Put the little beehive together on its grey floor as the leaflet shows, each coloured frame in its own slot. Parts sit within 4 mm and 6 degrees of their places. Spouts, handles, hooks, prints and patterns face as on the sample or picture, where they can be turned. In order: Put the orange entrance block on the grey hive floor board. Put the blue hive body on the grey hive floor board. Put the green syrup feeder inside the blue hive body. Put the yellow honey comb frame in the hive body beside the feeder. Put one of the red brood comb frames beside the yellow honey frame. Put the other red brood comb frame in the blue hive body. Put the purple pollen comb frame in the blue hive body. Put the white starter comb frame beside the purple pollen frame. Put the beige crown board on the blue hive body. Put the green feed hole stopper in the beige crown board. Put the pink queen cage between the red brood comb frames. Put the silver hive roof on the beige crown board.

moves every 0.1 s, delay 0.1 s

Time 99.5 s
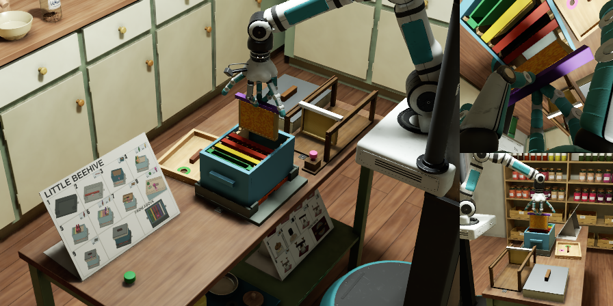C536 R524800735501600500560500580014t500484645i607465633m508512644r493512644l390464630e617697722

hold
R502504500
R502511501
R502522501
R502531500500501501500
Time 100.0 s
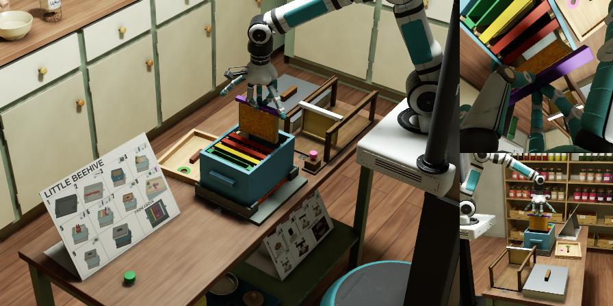C536 R524803735501600500560500580014t500484645i612463630m508512644r493512644l389463629e616697722

R502538500
R502540500
R501537500
R501532500
R502525500
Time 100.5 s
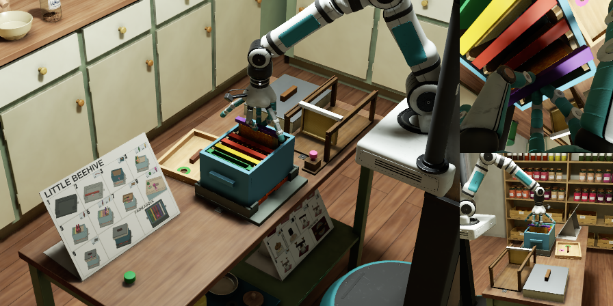C536 R524824735500600500561500579014t500484645i612463630m508512644r493512644l389463629e607701723

R502519500
R502513500
R502510500
R501505501
hold
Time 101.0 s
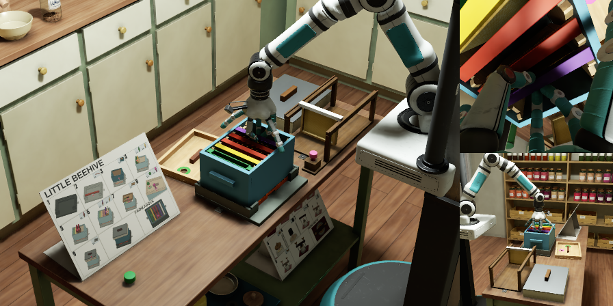C536 R524833735500600500561500579014t500484645i612463630m508512644r493512644l389463629e602704724

hold
hold
hold
R502499500t500518489m496489494r504489494
Rt500506497m500495498r500495498
Rt500499500m501500500r499500500
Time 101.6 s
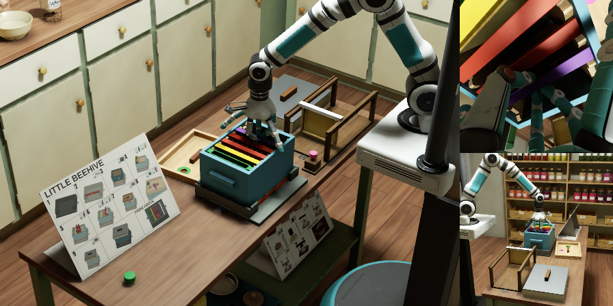C536 R524833735500600500561500579014t500484645i612463630m508512644r493512644l389463629e601704724

Rm501500500r499500500
Rm501501500r499501500
Rt500500499
R501499500t500499499m502501499r498501499
hold
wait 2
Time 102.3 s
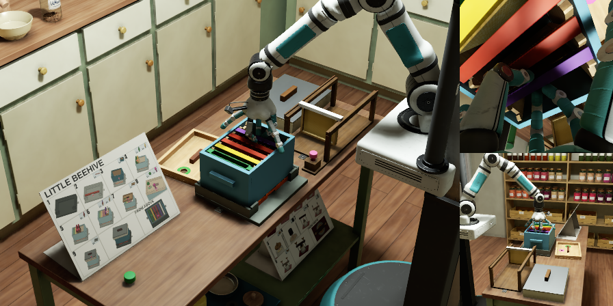C536 R524833735500600500561500579020t500481645i612463630m510515644r490515644l389463629e601704724

R501498500
R501494500
R502487501t500499501m501502502r499502502
R506478505501500502500t500498501m502503502r498503502l499500500
R512471510502500505500t500498501i501500500m502503502r497503502l500500501
R523474519504500510500t500498501m502502501
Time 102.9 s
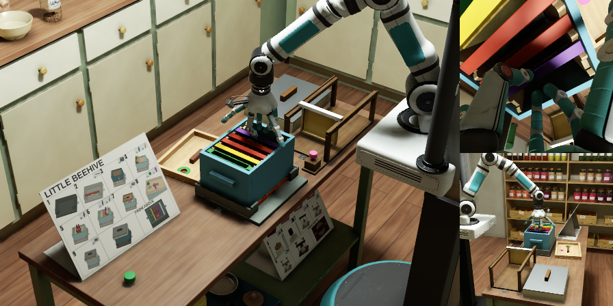C536 R525827737498600501561501579024t500479646i612463629m511516646r489517646l388463629e605702724

R533481527506500514500l499500500
R539490532507500516500
R540497533507500515500
R540501534506500512500
R540501535504500508500
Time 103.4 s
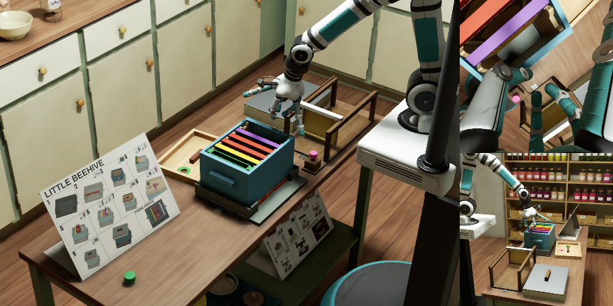C536 R543820752473596511560507580028t500478646i613463629m513518646r487518646l387463629e630693722

R540500536
R540500536500501497500
R539501536497501491500
R538502536495500487500
R537504536494500484500
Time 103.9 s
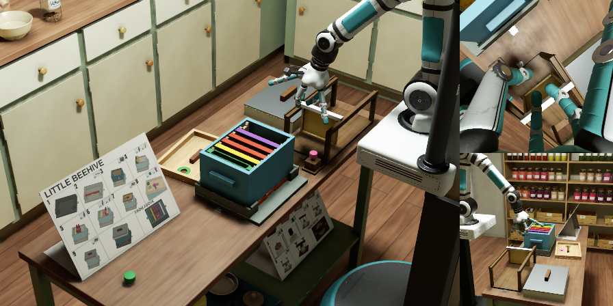C536 R563821770475596511560507579028t500478646i613463629m513518646r487518646l387463629e642692721

R534507534493500483500
R529515528494500485500
R522522522496500488500
R513520513498500493500
R506515505499500497500
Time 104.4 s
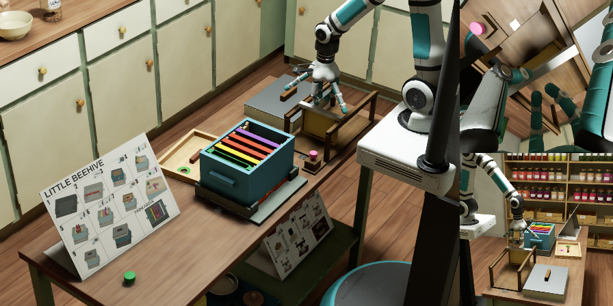C536 R579828784499600500561501579028t500478646i613463629m513518646r487518646l387463629e632694731

hold
R501502500
hold
hold
R501503499
R501507499
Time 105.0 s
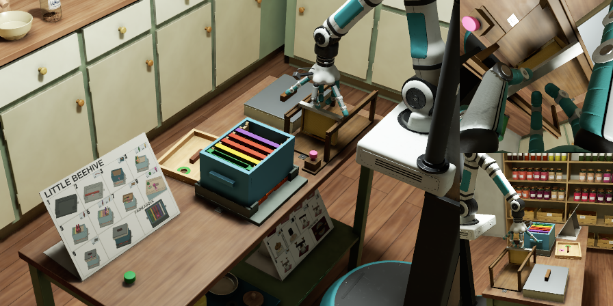C536 R580831785500600500561500579028t500478646i613463629m513518646r487518646l387463629e629695735

R501511500
R501513500
R501511500
R501508500
R501504500
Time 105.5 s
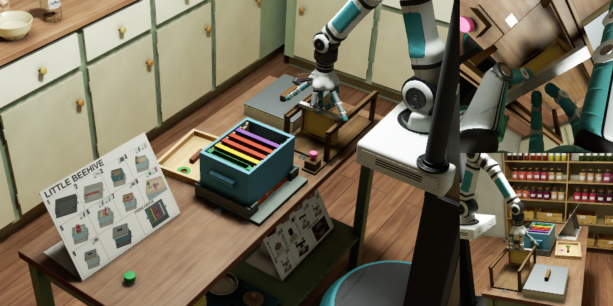C536 R580837785500600500561500579028t500478646i613463629m513518646r487518646l387463629e626696738

hold
hold
hold
Rt500503500m499498500r501498500
Rt500505500m498496500r502497500
hold
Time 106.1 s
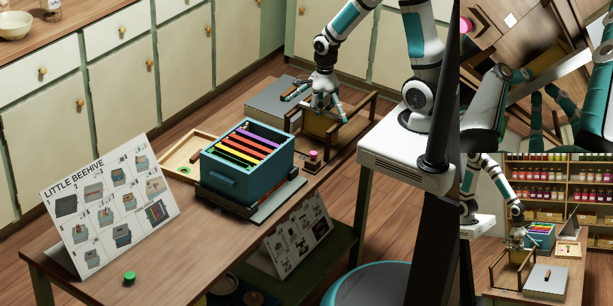C536 R580838785500600500561500579026t500479646i613463629m512517646r488517646l387463629e625697739

Rt500505500m497496500r502496500
Rr502496500
Rt500508495i499500501m495494496r504494496l502501502
Rt500517489i496501503m491487491r509488491l504501504
Rt500520486i494502506m490485488r510486489l506502505
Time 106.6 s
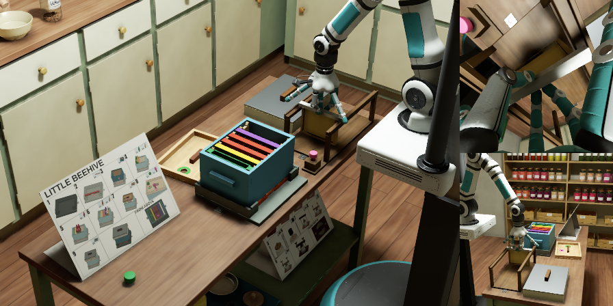C536 R580838785500600500561500579017t500484646i612463630m509514646r491514646l387463629e625697739

R501496500i494502505m493485490r507487491l506502505
R501490500t500521486i494502505m493483489r507485490l506502505
R501480500t500521485i494502505r507484490l506502505
R501468500i494502505r506484490l506502505
R501458500i494502504m494483489l506502504
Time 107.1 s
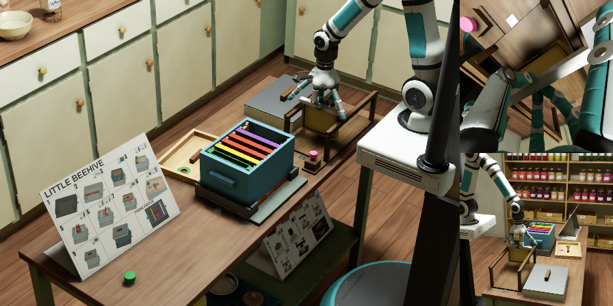C536 R580833785500600500561500579014t500485645i604466637m507513645r493513644l396466637e628696736

R501453500
R500451499
R498451497i496501502m495482489r505483490l504501503
R490456491i495502503l506502503
R478463481i495502503m496482489l504501502
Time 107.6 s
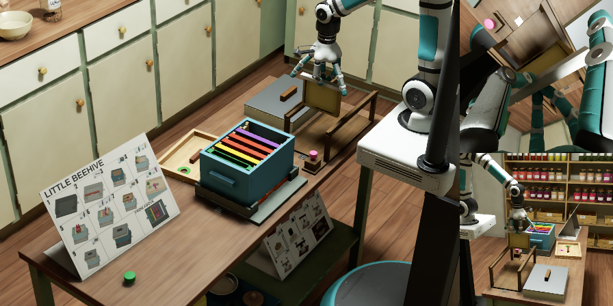C536 R579808784500600500561500579014t500485645i597468641m507513645r493513644l402468641e640692724

R469473473t500522485i496502502r504483490l501500500
R463482468m496482489l502501501
R460488465
R459490464i497501501l504501502
R459491464
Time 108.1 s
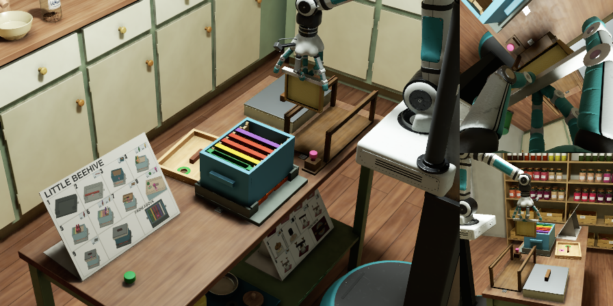C536 R560796768501600500561499579014t500485645i592471644m507513644r493513644l407470644e641692721

R459491465m497481490r503483491l502501501
R459491465
R460493465
R464500467
R469511473
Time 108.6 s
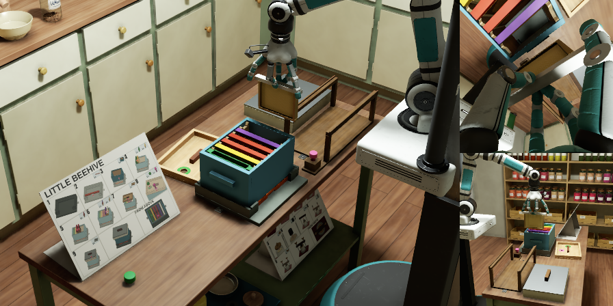C536 R537792749501600500561499579014t500485645i589471645m507512645r493513644l409471645e630693723

R479517482m498481489r501483491l501500500
R491517491
R499511498
hold
Rm499481490r501483491
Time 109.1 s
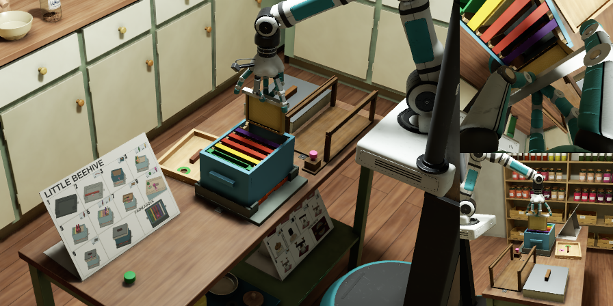C536 R529800742500600500561500579014t500484645i589471645m507512645r493512644l411471645e621696723

R502499500
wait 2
Ri507497496m500481490r500483492l492497495
Ri512496493l489496493
Ri513495492l488496492
Ri512496492l488496492
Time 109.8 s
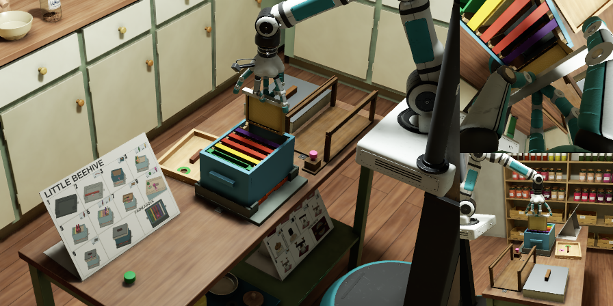C536 R529800742500600500561500579014t500484645i594469642m508512645r492512644l405469642e621696723

Ri510497492l488496491
Ri509497492l490497492
Ri507498494
hold
hold
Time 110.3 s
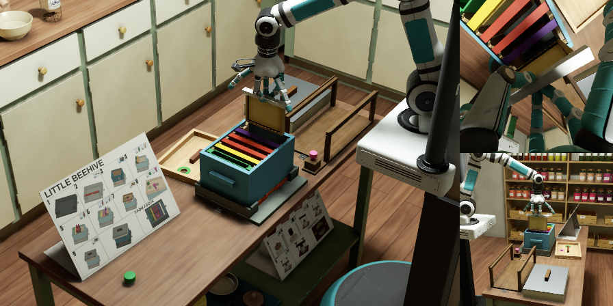C536 R530800742500600500561500579014t500484645i609464631m508512645r493512644l390464630e621696723

R501504498499500501500
R500510497498501501500
R500520498
R501529500
R501537500
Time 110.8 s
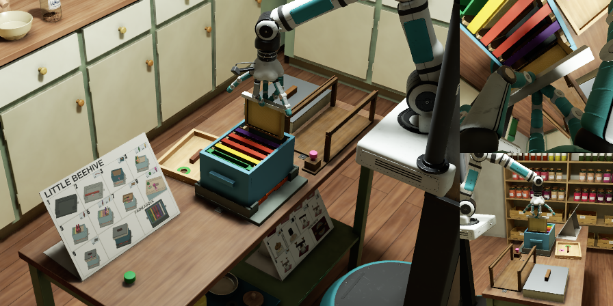C536 R529805742499600498562502579014t500484645i611464629m508512645r493512644l388464629e619696724

R501539500500500501500
R501536500
R502531500
R502524501
R502518501
